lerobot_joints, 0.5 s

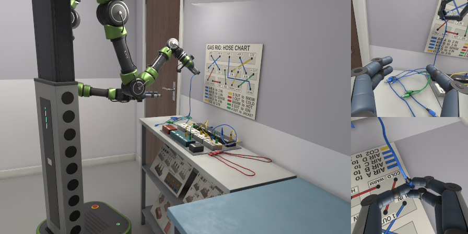R joints 5 12 124 -35 -98 -67, 623 -329 1195, 81 -4 -58, 28 90 33, 0, tips 0 -7 130, 12 13 132, -12 1 129. L joints -35 -12 95 106 -34 -13, 487 -116 1040, 89 -46 0, -46 -88 9, 70, tips 0 44 144, 12 -43 145, -12 -43 145. Torso joints 744. Base. Camera -721 -1387 1334, 72 65 -24, 68 -73 3
{"right_j1.pos": 5.2, "right_j2.pos": 12.2, "right_j3.pos": 124.0, "right_j4.pos": -34.9, "right_j5.pos": -97.6, "right_j6.pos": -67.3, "right_grip.pos": 0, "right_thumb_x.pos": 0.0, "right_thumb_y.pos": -7.2, "right_thumb_z.pos": 130.3, "right_index_x.pos": 11.5, "right_index_y.pos": 12.8, "right_index_z.pos": 132.1, "right_middle_x.pos": -11.5, "right_middle_y.pos": 0.6, "right_middle_z.pos": 128.6, "left_j1.pos": -35.3, "left_j2.pos": -12.0, "left_j3.pos": 95.3, "left_j4.pos": 105.9, "left_j5.pos": -33.7, "left_j6.pos": -13.2, "left_grip.pos": 55, "left_thumb_x.pos": 0.0, "left_thumb_y.pos": 44.0, "left_thumb_z.pos": 144.1, "left_index_x.pos": 11.5, "left_index_y.pos": -42.8, "left_index_z.pos": 145.0, "left_middle_x.pos": -11.5, "left_middle_y.pos": -42.7, "left_middle_z.pos": 145.4, "t1.pos": 744.4, "forward.pos": 0.0, "left.pos": 0.0, "turn_left.pos": 0.0}

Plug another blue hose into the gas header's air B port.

{"right_j1.pos": 5.7, "right_j2.pos": 11.6, "right_j3.pos": 123.4, "right_j4.pos": -34.6, "right_j5.pos": -96.8, "right_j6.pos": -67.1, "right_grip.pos": 0, "right_thumb_x.pos": 0.0, "right_thumb_y.pos": -2.3, "right_thumb_z.pos": 128.4, "right_index_x.pos": 11.5, "right_index_y.pos": -3.1, "right_index_z.pos": 120.9, "right_middle_x.pos": -11.5, "right_middle_y.pos": -1.0, "right_middle_z.pos": 127.0, "left_j1.pos": -35.3, "left_j2.pos": -12.0, "left_j3.pos": 95.3, "left_j4.pos": 105.9, "left_j5.pos": -33.6, "left_j6.pos": -13.2, "left_grip.pos": 56, "left_thumb_x.pos": 0.0, "left_thumb_y.pos": 44.3, "left_thumb_z.pos": 144.1, "left_index_x.pos": 11.5, "left_index_y.pos": -42.8, "left_index_z.pos": 144.8, "left_middle_x.pos": -11.5, "left_middle_y.pos": -43.4, "left_middle_z.pos": 145.3, "t1.pos": 744.4, "forward.pos": 0.0, "left.pos": 0.0, "turn_left.pos": 0.0}
